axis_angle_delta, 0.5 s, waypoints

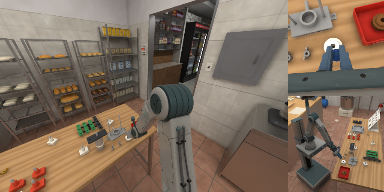R 549 78 95, 64 18 -74, 27 -96 0, 13. Base. Camera 10 126 697, 85 -24 -46, -27 -96 0

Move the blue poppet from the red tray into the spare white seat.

position: -0.6 0.5 -0.8; rotation: 0.08 0.08 0.99 0.9; gripper: 0.0
base: 0.0 0.0 0.0
